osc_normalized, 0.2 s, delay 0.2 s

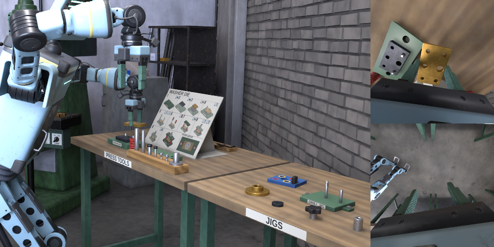R 429 -454 369, 0 -1 -100, 73 -68 1, 74. L 419 475 92, -1 1 -100, 56 83 0, 60. Base. Camera 477 -2015 514, 8 98 -17, 100 -7 2

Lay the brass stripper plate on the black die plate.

[0.000, 0.000, 0.000, 0.000, 0.000, 0.000, -0.34, -0.101, -0.241, -0.001, -0.005, -0.004, -0.222, 0.09, 0.000, 0.000, 0.000]
